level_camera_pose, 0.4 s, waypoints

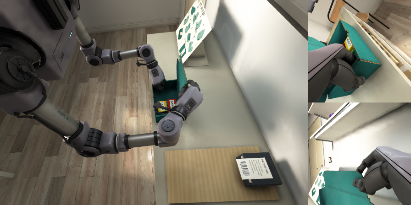R 102 501 412, 10 42 90, 76 -61 20, 0, tips 16 36 123, 21 53 125, 5 43 69, -11 40 61, -27 38 56. L -18 730 597, 34 93 12, -10 -9 99, 4, tips 13 -38 124, 21 -57 124, 5 -56 124, -12 -44 55, -28 -40 50. Base. Camera 1559, -7 83 55, 100 8 0
R526625353510542590576439520000t500500500i500500500m500500500r500500500l500500500 L496682399534593512490491599004t500500500i500500500m500500500r500500500l500500500 B500500500

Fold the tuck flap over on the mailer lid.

R522626352521530593554417515000t503530485i497472484m500500495r500501497l500501497 L495685399533593512490491599001t505475489i499508497m500511495r500501502
